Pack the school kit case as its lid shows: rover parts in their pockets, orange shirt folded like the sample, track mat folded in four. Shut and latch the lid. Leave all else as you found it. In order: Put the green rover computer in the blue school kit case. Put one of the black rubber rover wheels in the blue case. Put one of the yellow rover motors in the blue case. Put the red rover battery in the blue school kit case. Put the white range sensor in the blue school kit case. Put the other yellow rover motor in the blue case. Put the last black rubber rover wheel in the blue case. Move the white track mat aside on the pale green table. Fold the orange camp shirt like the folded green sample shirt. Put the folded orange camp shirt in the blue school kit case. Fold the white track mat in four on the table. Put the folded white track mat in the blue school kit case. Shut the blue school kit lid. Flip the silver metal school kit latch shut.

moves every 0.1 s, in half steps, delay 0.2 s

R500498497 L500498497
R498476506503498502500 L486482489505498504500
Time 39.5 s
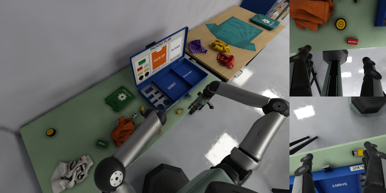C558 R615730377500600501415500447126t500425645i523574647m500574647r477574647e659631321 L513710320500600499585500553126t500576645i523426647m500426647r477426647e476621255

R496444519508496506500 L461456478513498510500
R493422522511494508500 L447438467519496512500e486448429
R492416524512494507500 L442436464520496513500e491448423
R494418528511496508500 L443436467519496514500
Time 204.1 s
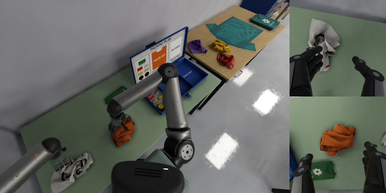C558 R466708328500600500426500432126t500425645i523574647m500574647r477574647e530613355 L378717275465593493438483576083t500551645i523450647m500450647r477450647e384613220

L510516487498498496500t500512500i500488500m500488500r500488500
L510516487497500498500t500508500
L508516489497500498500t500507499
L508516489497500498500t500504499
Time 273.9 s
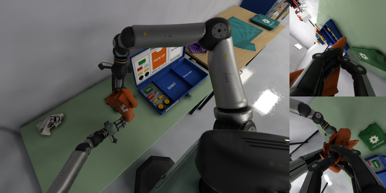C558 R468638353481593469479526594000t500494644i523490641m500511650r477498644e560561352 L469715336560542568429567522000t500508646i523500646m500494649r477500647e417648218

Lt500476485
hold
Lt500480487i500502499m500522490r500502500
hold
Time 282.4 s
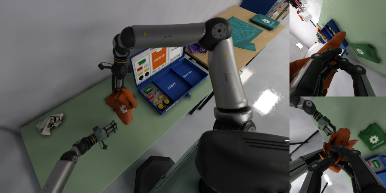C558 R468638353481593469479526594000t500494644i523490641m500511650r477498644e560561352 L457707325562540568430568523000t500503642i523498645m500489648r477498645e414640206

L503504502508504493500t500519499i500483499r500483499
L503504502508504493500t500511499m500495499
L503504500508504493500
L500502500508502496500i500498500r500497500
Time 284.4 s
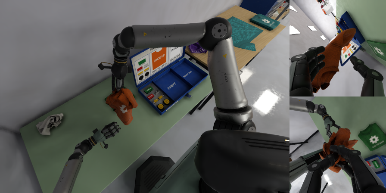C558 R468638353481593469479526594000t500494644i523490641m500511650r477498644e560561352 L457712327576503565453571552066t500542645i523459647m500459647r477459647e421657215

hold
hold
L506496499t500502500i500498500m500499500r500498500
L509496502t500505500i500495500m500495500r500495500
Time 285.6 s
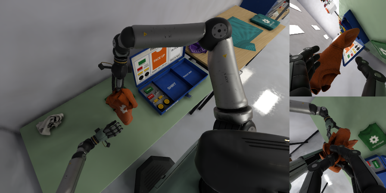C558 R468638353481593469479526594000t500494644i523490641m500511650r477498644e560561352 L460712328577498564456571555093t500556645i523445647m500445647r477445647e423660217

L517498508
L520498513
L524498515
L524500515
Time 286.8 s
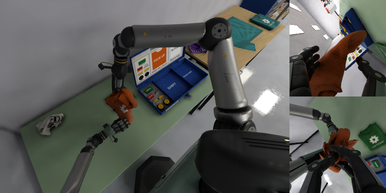C558 R468638353481593469479526594000t500494644i523490641m500511650r477498644e560561352 L472712337577498564456571555094t500557645i523445647m500445647r477445647e426664224

L514500508
L506498502
hold
hold
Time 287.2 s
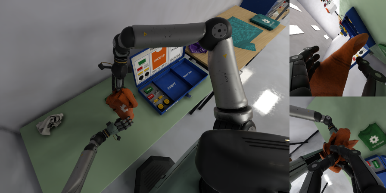C558 R469638353481593469479527594000t500494644i523490641m500511650r477498644e560561352 L476713339577498564456571555094t500557645i523445647m500445647r477445647e427665225

hold
hold
hold
hold
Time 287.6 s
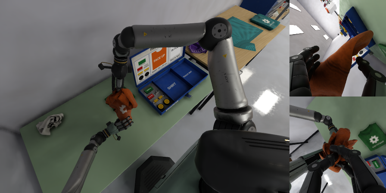C558 R468638353481593469479526594000t500494644i523490641m500511650r477498644e560561352 L476713339577498564456571555094t500557645i523445647m500445647r477445647e427665225

hold
hold
hold
hold
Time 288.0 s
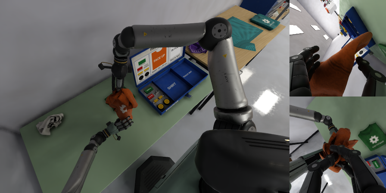C558 R469638353481593469479527594000t500494644i523490641m500511650r477498644e560561352 L476713339577498564456571555094t500557645i523445647m500445647r477445647e427665225

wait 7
Lt500495500i500501500m500501500r500501500
Lt500492500i500504500m500504500r500504500
Lt500494500
Lt500497500i500504500m500504500r500504500
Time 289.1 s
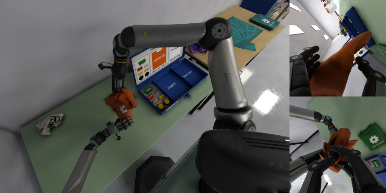C558 R469638353481593469479526594000t500494644i523490641m500511650r477498644e560561352 L476713339577498564456571555089t500553645i523446647m500446647r477446647e427665225

Li500504500m500505500r500504500
Li500505500r500504500
Lt500498500i500505500m500505500r500504500
Lt500497500i500505500m500505500r500504500
Lt500497500i500505500m500505500r500504500
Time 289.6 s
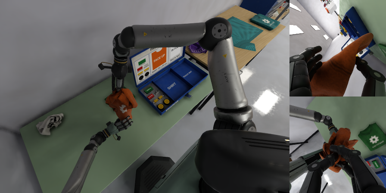C558 R469638353481593469479526594000t500494644i523490641m500511650r477498644e560561352 L476713339577498564456571555080t500551645i523453647m500453647r477452647e427665225

Lt500497500i500505500m500505500r500505500
Lt500496500i500505500m500505500r500505500
Lt500496500i500505500m500505500r500505500
Lt500496500i500505500m500505500r500505500
Lt500495500i500505500m500505500r500505500
Lt500495500i500505500m500505500r500505500
Lt500495500i500505500m500505500r500505500
Lt500495500i500505500m500505500r500505500
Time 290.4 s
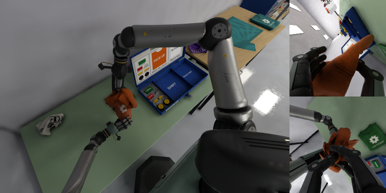C558 R469638353481593469479526594000t500494644i523490641m500511650r477498644e560561352 L476713339577498564456571555059t500542645i523465647m500465647r477464647e427665225

Lt500495500i500505500m500505500r500505500
Lt500495500i500505500m500505500r500505500
Lt500495500i500505500m500505500r500506500
Lt500495500i500506500m500505500r500506500
Lt500495500i500506500m500506500r500506500
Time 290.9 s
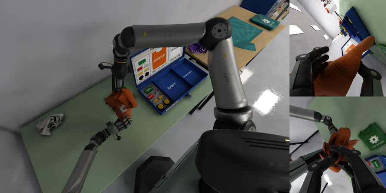C558 R469638353481593469479526594000t500494644i523490641m500511650r477498644e560561352 L476713339577498564456571555049t500537645i523470647m500470647r477469647e427665225

Lt500495500i500506500m500505500r500506500
Lt500495500i500506500m500505500r500506500
Lt500495500i500506500m500505500r500506500
Lt500495500i500506500m500505500r500506500
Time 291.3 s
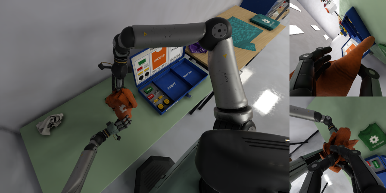C558 R469638353481593469479526594000t500494644i523490641m500511650r477498644e560561352 L476713339577498564456571555037t500531645i523478647m500477647r477477647e427665225

Lt500495500i500506500m500506500r500506500
Lt500495500i500506500m500506500r500506500
Lt500495500i500506500m500506500r500506500
Lt500495500i500506500m500506500r500506500
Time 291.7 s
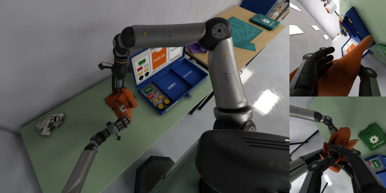C558 R469638353481593469479526594000t500494644i523490641m500511650r477498644e560561352 L476713339577498564456571555025t500526645i523485647m500483647r477484647e427665225

Lt500495500i500506500m500506500r500506500
Lt500495500i500506500m500506500r500506500
Lt500495500i500506500m500506500r500506500
Lt500495500i500506499m500506499r500507499
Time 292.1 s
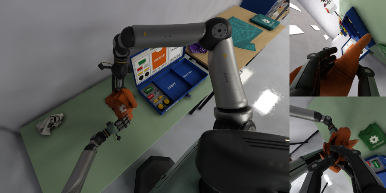C558 R469638353481593469479526594000t500494644i523490641m500511650r477498644e560561352 L476713339577498564456571555012t500520645i523492647m500490647r477490647e427665225

Lt500495500i500506499m500506499r500507499
Lt500495500m500505500
Lt500495500
Lt500494500
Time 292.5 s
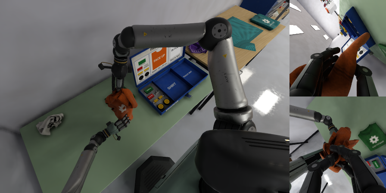C558 R468638353481593469479526594000t500494644i523490641m500511650r477498644e560561352 L476713339577498564456571555001t500515645i523499646m500497647r477498647e427665225

Lt500493499
Lt500492499
Lt500491496i500503499m500507497r500503499
Lt500482491i500508496m500512494r500508496
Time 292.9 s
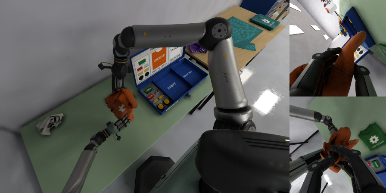C558 R469638353481593469479526594000t500494644i523490641m500511650r477498644e560561352 L476713339577498564456571555000t500513647i523500646m500495648r477499647e427665225

Lt500474485i500512494m500517491r500512494
Lt500474485m500519491r500511494
hold
Li500502499
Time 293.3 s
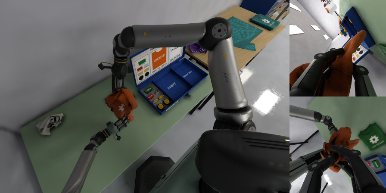C558 R469638353481593469479526594000t500494644i523490641m500511650r477498644e560561352 L476713339577498564456571555000t500508645i523510641m500493649r477508643e427665225

Lr500504498
hold
hold
hold
